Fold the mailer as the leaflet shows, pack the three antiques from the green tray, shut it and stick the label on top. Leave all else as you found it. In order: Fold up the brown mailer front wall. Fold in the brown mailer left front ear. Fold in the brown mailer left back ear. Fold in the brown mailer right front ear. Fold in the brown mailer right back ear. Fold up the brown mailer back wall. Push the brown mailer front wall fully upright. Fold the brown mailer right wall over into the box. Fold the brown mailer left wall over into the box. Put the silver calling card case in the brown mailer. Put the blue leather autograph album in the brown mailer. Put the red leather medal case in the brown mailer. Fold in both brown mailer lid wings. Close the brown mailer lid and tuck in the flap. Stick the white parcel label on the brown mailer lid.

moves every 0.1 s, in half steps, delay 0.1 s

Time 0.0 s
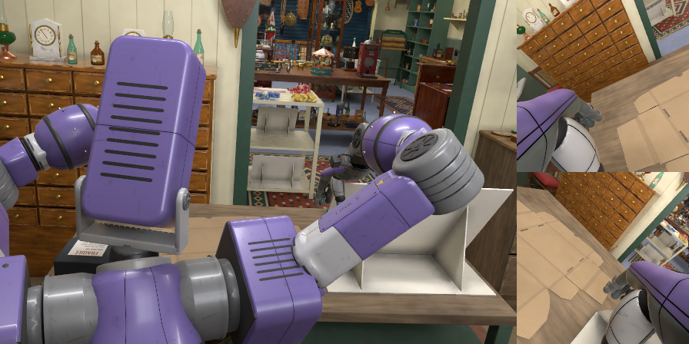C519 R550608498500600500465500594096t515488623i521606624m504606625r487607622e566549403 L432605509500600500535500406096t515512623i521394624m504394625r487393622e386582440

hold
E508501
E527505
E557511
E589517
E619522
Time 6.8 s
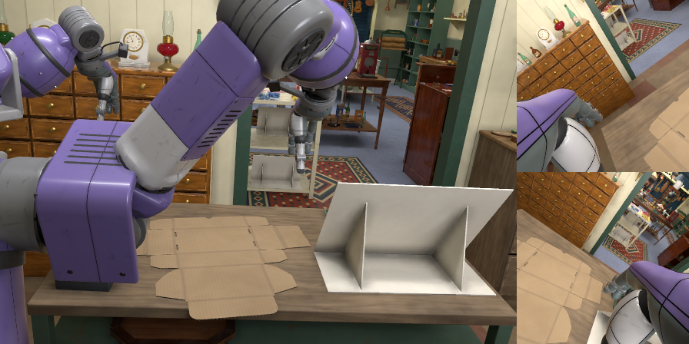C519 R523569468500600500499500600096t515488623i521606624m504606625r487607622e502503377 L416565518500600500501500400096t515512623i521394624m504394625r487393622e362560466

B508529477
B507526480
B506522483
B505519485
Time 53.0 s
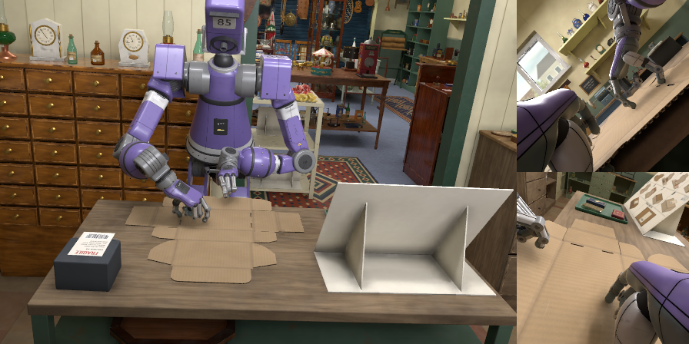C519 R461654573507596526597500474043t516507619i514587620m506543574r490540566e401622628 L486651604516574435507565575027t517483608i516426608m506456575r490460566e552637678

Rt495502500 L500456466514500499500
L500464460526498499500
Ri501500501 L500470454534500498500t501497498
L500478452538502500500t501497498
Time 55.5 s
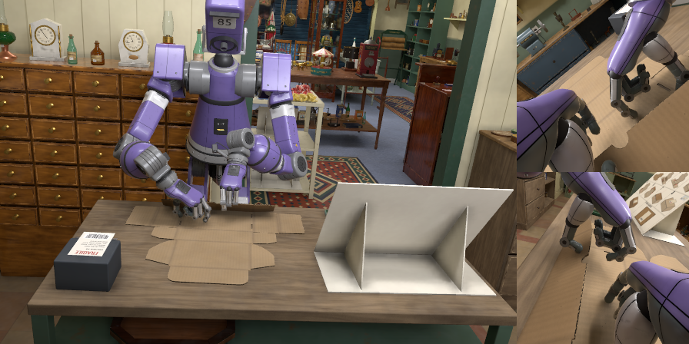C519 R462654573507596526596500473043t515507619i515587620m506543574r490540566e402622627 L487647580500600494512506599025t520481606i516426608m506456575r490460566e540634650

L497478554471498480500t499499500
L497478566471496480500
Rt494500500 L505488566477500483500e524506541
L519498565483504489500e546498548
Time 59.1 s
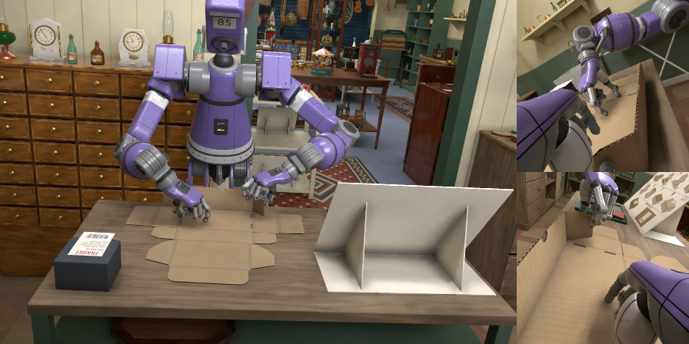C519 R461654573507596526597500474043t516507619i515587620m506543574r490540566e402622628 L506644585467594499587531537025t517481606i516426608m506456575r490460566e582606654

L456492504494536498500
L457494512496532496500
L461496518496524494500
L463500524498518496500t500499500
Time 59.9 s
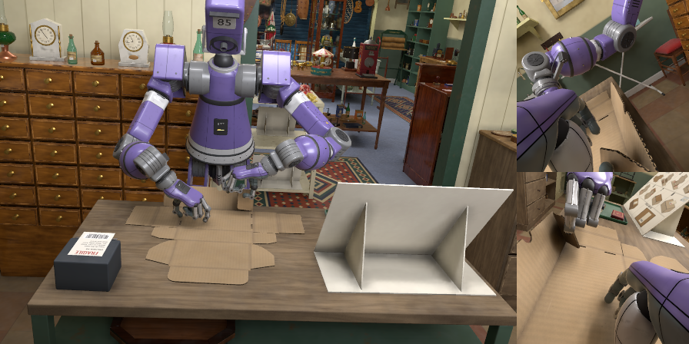C519 R461654573508596526596499474043t516507619i515587620m506543574r490540566e401622628 L493642592472596504596528508025t516481606i516426608m506456575r490460566e575609645

Ri499496500 L551488485490490492500
L570480498493488490500
L580478510497490490500
L586488492498494492500
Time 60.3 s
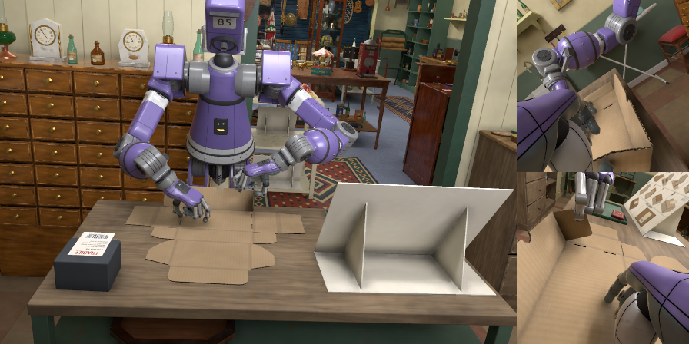C519 R461654573507596526597500474043t516507619i515587620m506543574r490540566e402622627 L507638591478598497597522514025t516481606i516426608m506456575r490460566e584602651

L588504466500498494500
L591514451502500492500
L593514447502500492500
Ri500495500 L589520452502500494500
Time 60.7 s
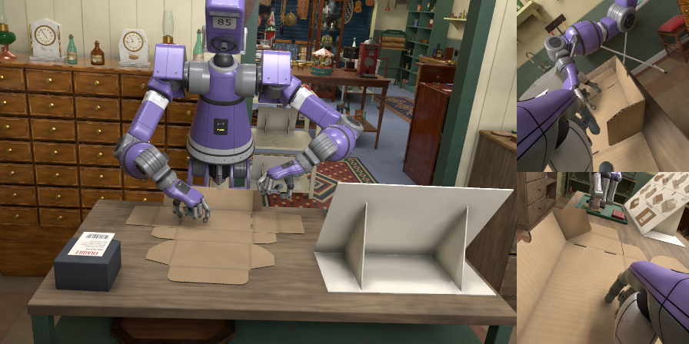C519 R461654573507596526597500474043t516507619i515587620m506543574r490540566e402622627 L526640583483599498597517515025t516480606i516426608m506456575r490460566e586599651

L584530456500500494500
L570558470
L549578486
L526558497
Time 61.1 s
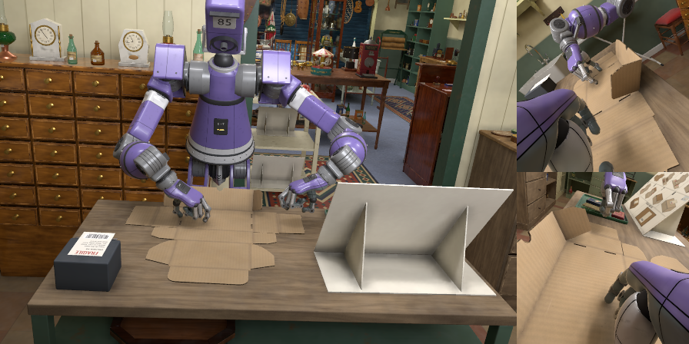C519 R461654573507596526597500474043t516507619i515587620m506543574r490540566e402622627 L541651577485599498598515514025t516480606i516426608m506456575r490460566e583601649

L506522498
hold
hold
L500516498
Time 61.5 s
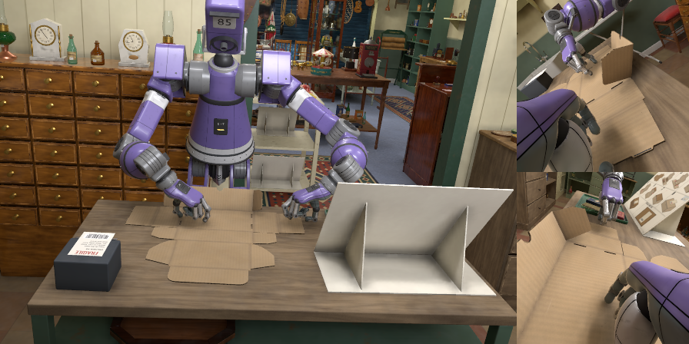C519 R461654573507596526597500474043t516507619i515587620m506543574r490540566e402622627 L542654577485599498598515514025t516480606i516426608m506456575r490460566e583602649

Ri499496500 L500528498500498498500e496504496
L494524498e498502496
L486508497
L480504499
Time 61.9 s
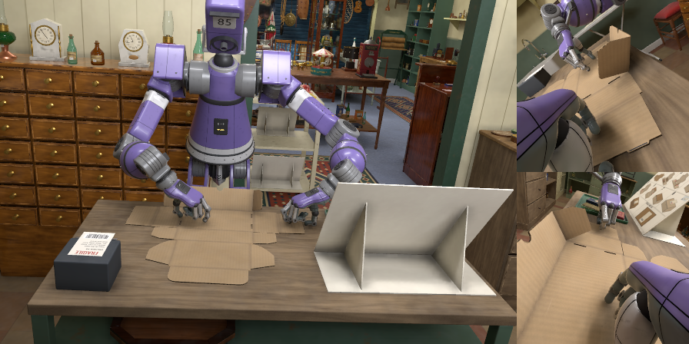C519 R461654573507596526597500474042t516507619i515587620m506543574r490540566e402622627 L541657576486599498598514515024t516480606i516426608m506456575r490460566e582602649

L482502499502500502500
L488488499499502514500t501500500
L490472497497502526500t501499500
L490464497494500532500
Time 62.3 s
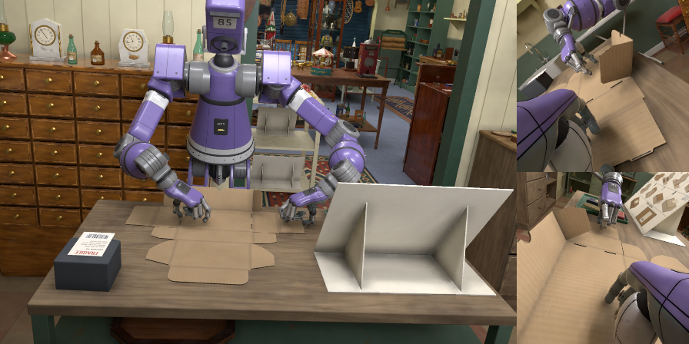C519 R462654573507596526597500474043t516507619i515586620m506543574r490540566e402622627 L540654576478598497596522515027t516483608i516426608m506456575r490460566e582603649

L490464499496500534500
L486464499496500536500t501496498
Ri500497501 L482466499496500536500t501496498
L478470499494500538500t501496498
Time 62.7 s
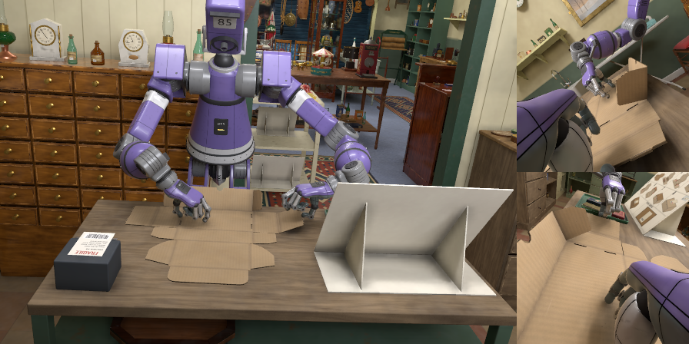C519 R461654573507596526597500474043t516507619i515586620m506543574r490540566e402622627 L538646576455589493588545514026t517482606i516426608m506456575r490460566e581605651

L476472499494500538500
L472476499496500538500t500497499
L472480499496502538500t500499500
L468484498496500534500
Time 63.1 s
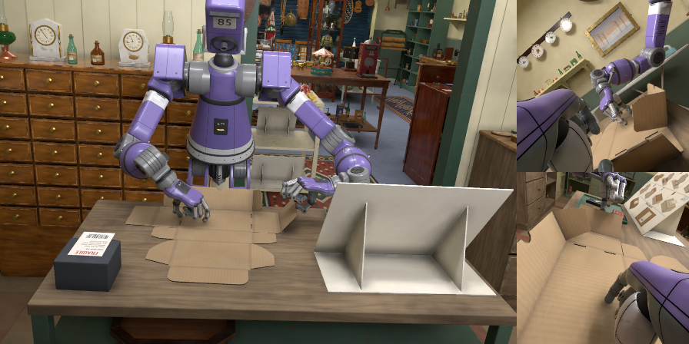C519 R461654573507596526597500474042t516507619i515586620m506543574r490540566e402622627 L533639576433574490573567511022t517478605i516426608m506456575r490460566e578610651

L472486499497500524500t501501501
L506486498500500502500t500502501e508490500
L540486494503500480500t500502502e526464495
L539490476506502468500t499502501
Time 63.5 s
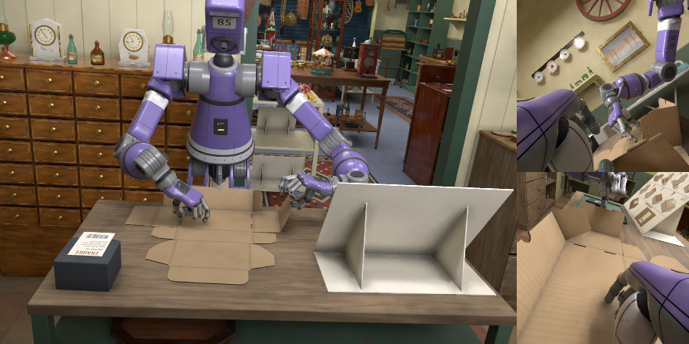C519 R461654573507596526597500474042t516507619i515587620m506543574r490540566e402622628 L534636576432572489572569511023t517479606i516426608m506456575r490460566e579608651

L516500455506502466500
L495506436506502464500
L482510425504502464500
L476510421504504464500
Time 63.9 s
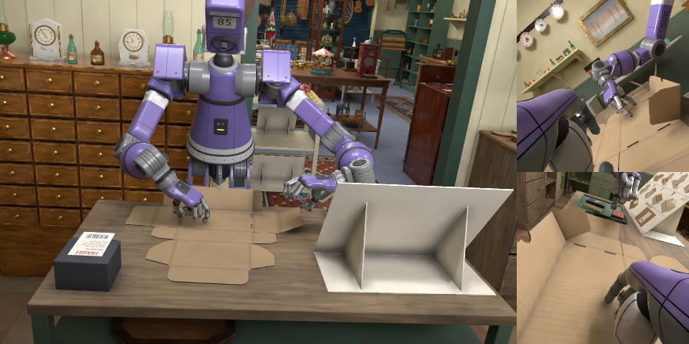C519 R461654573507596526597500474042t516507619i515587620m506543574r490540566e402622628 L535637564452588494587548512025t516481606i516426608m506456575r490460566e575602638

L474514425504502464500
Ri500498500 L463530436504502464500
Ri499498500 L454550458504502468500
L443566477503500472500
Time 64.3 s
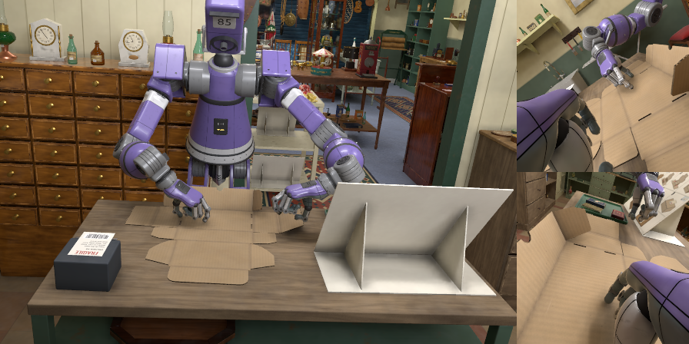C519 R461654573507596526597500474042t516507619i515587620m506543574r490540566e402622628 L528644551475597498596525511025t516481606i516426608m506456575r490460566e563598623

Rt497501500 L446570491501498476500
L464548498501500486500
L486518497
hold
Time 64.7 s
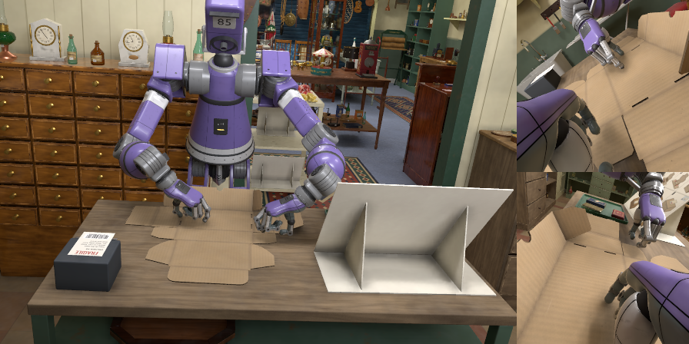C519 R461654573507596526597500474043t516507619i515587620m506543574r490540566e402622627 L521653550486599499598514511025t516481606i516426608m506456575r490460566e559601622

hold
L502518500
L500532500498498500500e500506502
L492526500
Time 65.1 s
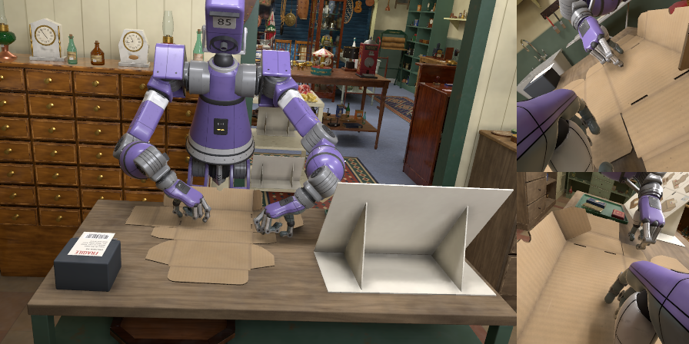C519 R461654573507596526597500474043t516507619i515587620m506543574r490540566e402622627 L521657551486599498598514512025t516481606i516426608m506456575r490460566e558601622

L486508497
L482504499
L482502499
L488488497499500512500
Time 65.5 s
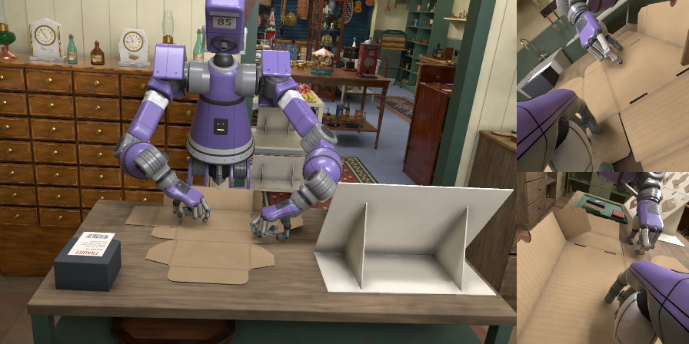C519 R461654573507596526597500474043t516507619i515586620m506543574r490540566e402622627 L519657550487599498598513512026t516482606i516426608m506456575r490460566e558602622

L492474498499500526500
L492464500496500534500t501498499
Ri500499501 L490462501496502536500
L486464499496502536500t502497499
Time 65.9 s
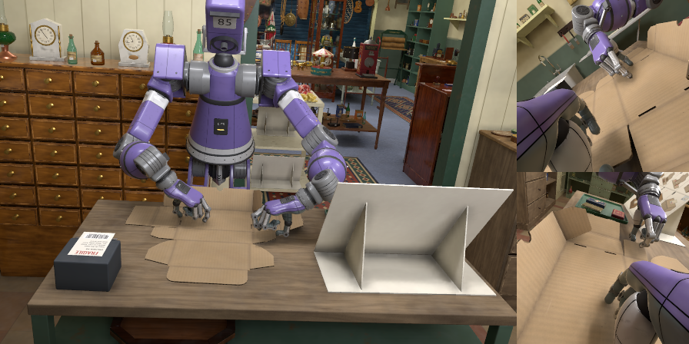C519 R461654573507596526597500474043t516507619i515586620m506543574r490540566e402622627 L517650550466594495593534512027t515482607i516426608m506456575r490460566e559603623

L482468499496500538500t502497499
Rt497502500 L478472501496500538500t502497499
L474476501496502536500
Ri500500501 L464486500499502522500
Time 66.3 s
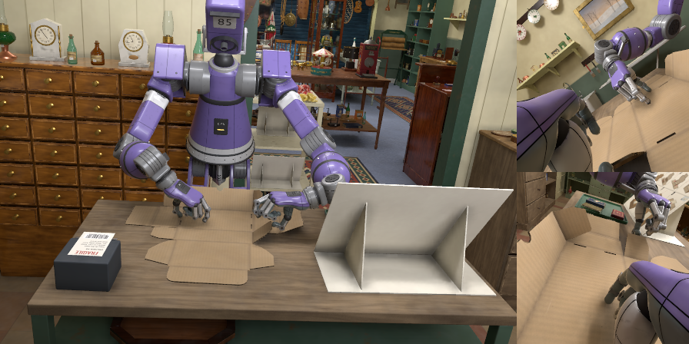C519 R461654573507596526596500474043t516507619i515586620m506543574r490540566e402622628 L514642550443582492581557510024t516480605i516426608m506456575r490460566e557605623

L458498500502500504500t502499500
L452508500503500484500t502501501
L450518499506502470500t502503502
L452522500506502466500t502507503e502490492
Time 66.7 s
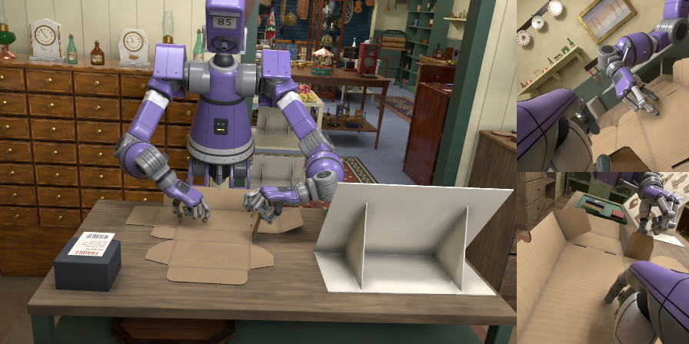C519 R461654573508596526596499474042t516507619i515586620m506543574r490540566e402622628 L505642550452587494587549510021t518477605i516426608m506456575r490460566e556606624

L456510496504500466500t500505502
L460508498504498464500t499503501
L458514498504500466500t498502501
L458522498504500470500
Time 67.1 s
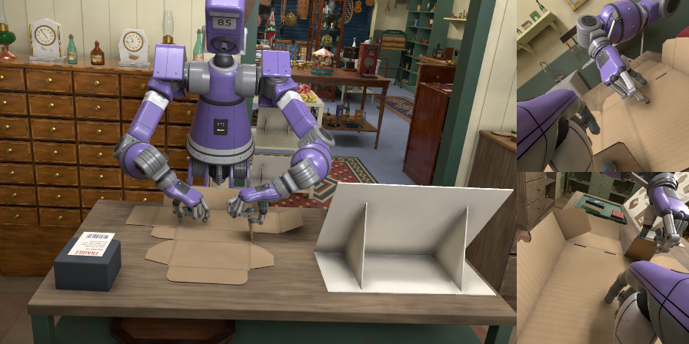C519 R461654573508596526596499474042t516507619i515586621m506543574r490540566e401622628 L497645550476597497596525512026t517482607i516426608m506456575r490460566e555602620

L464522496503500476500
L480514497t499499500
Ri499500500 L492506498500500496500
Lt500499499
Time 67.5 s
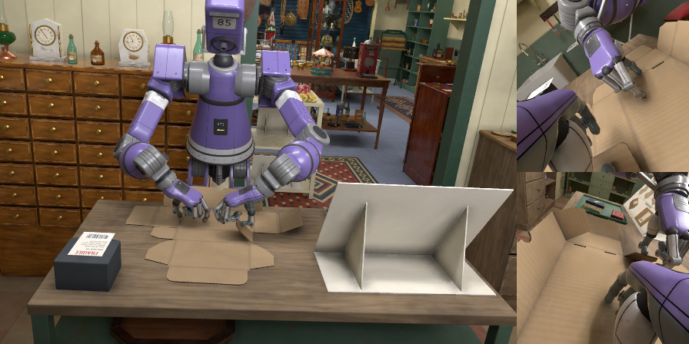C519 R461654573508596526596499474042t516507619i515586620m506543574r490540566e401622628 L493648550487599498598514512026t516482607i516426608m506456575r490460566e551601617

Lt500499499
L500502498
L494508498500500498500t501499499
Ri500501500 L492510498
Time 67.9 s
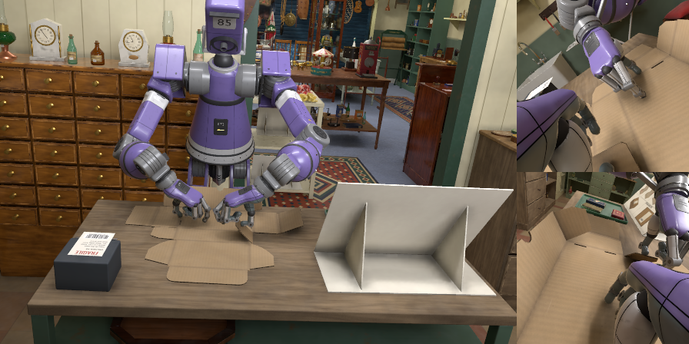C519 R461654573507596526597500474042t516507619i515587620m506543574r490540566e401622627 L492649550487599498598513512025t516481606i516426608m506456575r490460566e551601617

L508496498
L530482498t501499500
L546478498500500502500t502499500
L552484501
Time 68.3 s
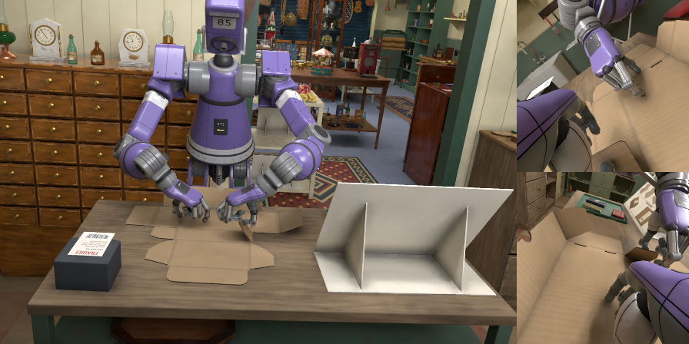C519 R461654573507596526597500474042t516508619i515587620m506543574r490540566e401622627 L497646550487599498598513512024t518480606i516426608m506456575r490460566e554600618

L554488501t500500501
R500512504 L550486505t498500500
R500484504t497500500i500500501 L529466518502500494500
R500456502t497500500i500500501 L509448528503500490500t498500500e537474512
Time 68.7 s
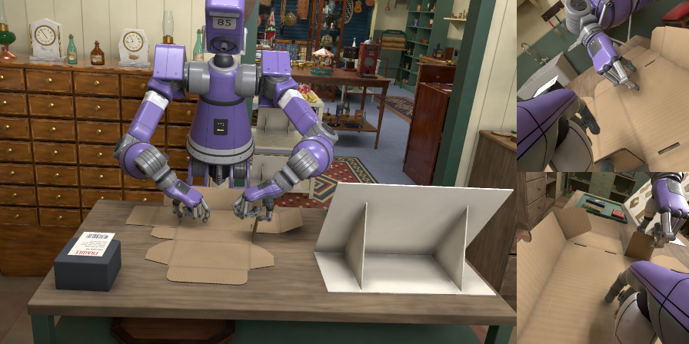C519 R461653573507596527597501474042t514508619i515588620m506543574r490540566e401622627 L507641552488599499599512512024t517480606i516426608m506456575r490460566e560598621

R498456500t500499500 L499462522
R498480500t501499500 L499486510
Rt502499500
hold
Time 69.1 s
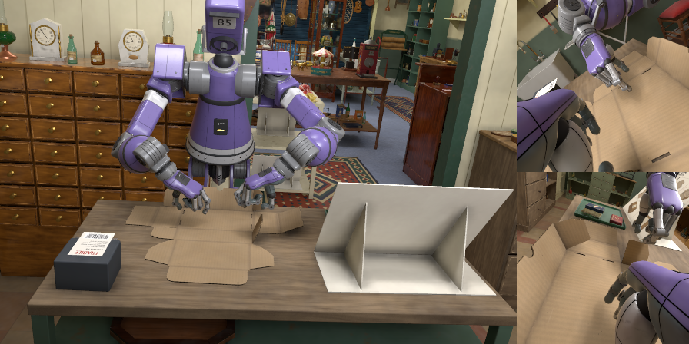C519 R461647573507596527596500474043t514507619i515587621m506543574r490540566e401621626 L507636555491600499599509512024t516480606i516426608m506456575r490460566e564596622

R496498504498502500500t501502498i500497496 L496500504500500498500t500503500i500497499
R477484517494512496500t501508489i501492488 L481498525496502496500t499509507i499492506
R454468530490524491500t501512488i501489488 L468498546494502494500t499509508i499493507
R444462539489530489500t500505498i500498500r500500499 L461500560494500492500i499495506
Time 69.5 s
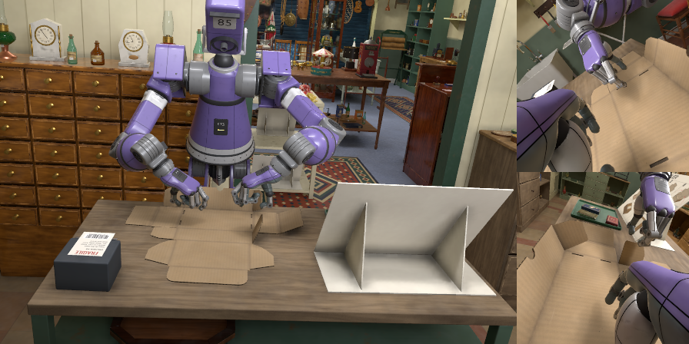C519 R456644576512597522594496465031t516514611i516579611m506543574r490540566e394622632 L503636559494600497599506511035t516487612i515419613m506456575r490460566e566596624

R446464543489530489500t500507498i500494499m500500498r500500498 L459500562492500492500i499497503
R453472550493530488500t500500497i500498497m500501500r499500500 L459500562492500494500t500502502i500498502
R463482556497530488500i501499494r500500501 L461504556494500494500
R474494569501532488500t500498497i500501497m500500501r500500501 L468528546496500494500
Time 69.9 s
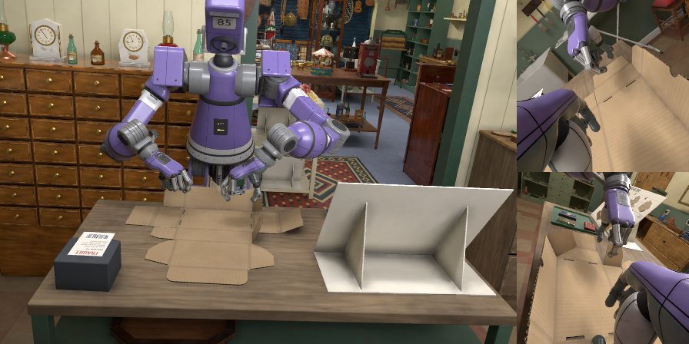C519 R447637586524596511583486446026t516518607i516575608m506544574r490540566e382625650 L495636572500600491599501511040t515491615i515416616m506456575r490460566e570598628

R484504577503532488500t501501499i500499499 L478552531496500496500
R492518572501530488500i500498500e494518620 L489568515
R495532556497528490500 L498572506
R499552524488524495500t500501500 L500564500
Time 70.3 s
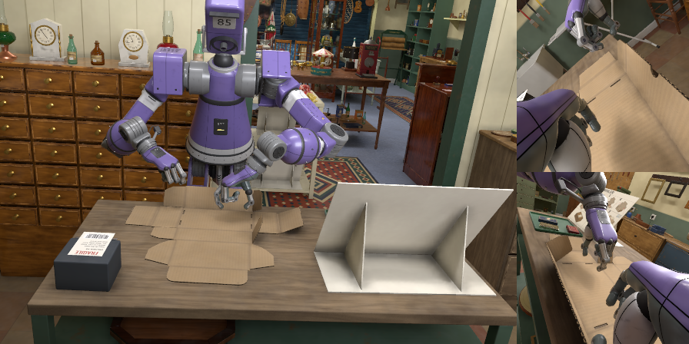C519 R445641600534594504566479428025t517519606i516574607m506543574r490540566e380629675 L492649576502599490599499511040t515491616i515416617m506456575r490460566e569604632

R502562496482520501500 L500548500
R503544490486512503500 L500528500
R502518496
hold
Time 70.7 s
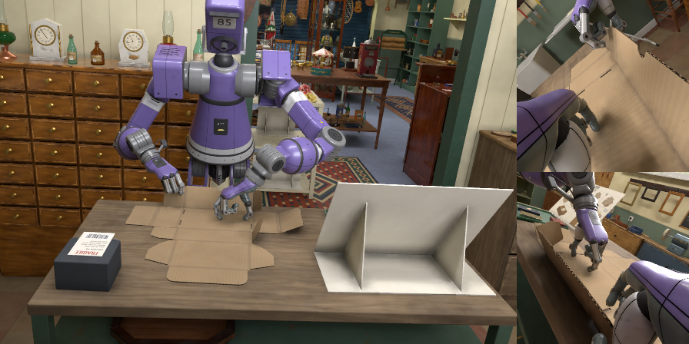C519 R445649599533594492560472425024t516519606i516574607m506543574r490540566e385631685 L492655576501599489599500511040t515491616i515416616m506456575r490460566e568606633

Lt500499500
R500498496500498500500 Li500499501
R503490476500488500500 L502510500
R506482454498476500500 L502512498
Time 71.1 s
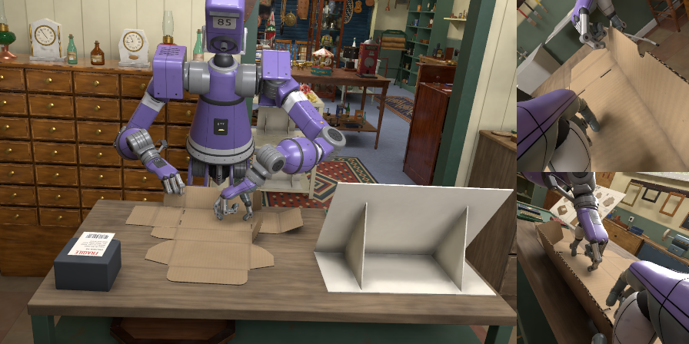C519 R446648597533594493562472427024t516519606i516574608m506543574r490540566e384631682 L492655576501599489599500511040t515491615i515416616m506456575r490460566e568606633

R509480450496468502500 Li499498501
R514482457496464502500e494492414 Lt499499500
R522486463494464502500 L502512500
R528488469492464502500
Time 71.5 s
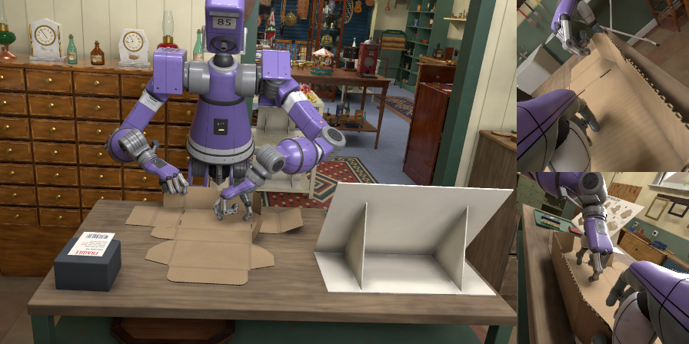C519 R448645589533594498579471446025t517519607i516574608m506543574r490540566e382629664 L492655576501599489599500511040t515491615i515416616m506456575r490460566e568606633

R533490478492462502500 Li500498501
R537490486492462500500
R540490496492464500500t500501499
R544492506492464502500
